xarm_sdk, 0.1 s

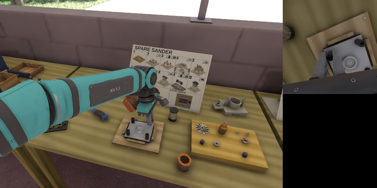R 626 -150 895, 0 -18 -98, -100 0 0, 14. Camera 138 -316 1434, 73 32 -60, 41 -91 1
arm.set_servo_cartesian([625.9, -149.5, 894.8, -180.0, -10.1, -90.3])
arm.set_gripper_position(111)

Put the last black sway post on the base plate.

arm.set_servo_cartesian([625.9, -149.0, 892.0, -180.0, -10.1, -90.2])
arm.set_gripper_position(0)
